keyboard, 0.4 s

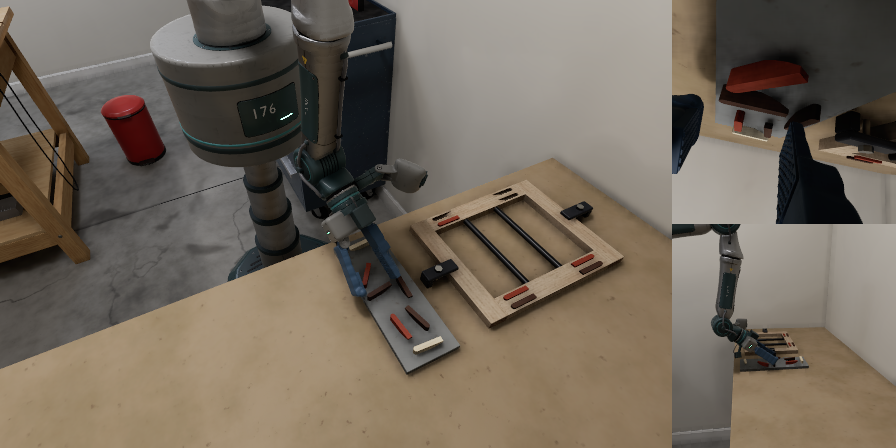R 73 579 407, 50 59 -63, 82 -8 57, 60. Base. Camera 628, -3 73 68, 100 5 0

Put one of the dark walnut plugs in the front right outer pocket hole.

> d2 f10 s5
